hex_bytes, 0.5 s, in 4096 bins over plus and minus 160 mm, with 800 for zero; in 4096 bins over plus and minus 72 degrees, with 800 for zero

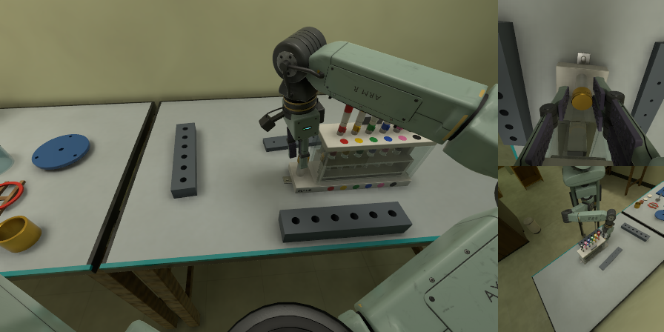R 127 388 408, 17 98 4, -19 0 98, 32. Base. Head 26 46. Camera 482, 0 72 69, 100 0 0

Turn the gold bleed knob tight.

7E27C38027527F7421CB7800800800800800
